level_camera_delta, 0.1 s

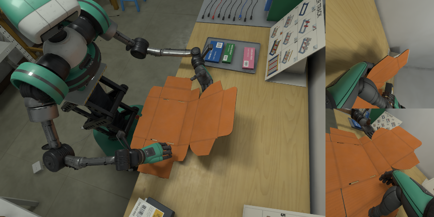R -155 840 273, -1 99 14, 93 -5 37, 84, tips 15 -3 124, 21 96 125, 4 96 125, -12 97 121, -28 97 106. L 70 767 562, -38 -27 -88, -67 -57 47, 96, tips 15 12 123, 21 -106 124, 4 -106 125, -12 -107 122, -28 -105 102. Base. Camera 889, -13 85 51, 99 15 0

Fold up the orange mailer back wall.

R490501468506523504500t500501500i500499500m500500500r500500500l500500500 L500500500t500500500i500500500m500500500r500500500l500500501
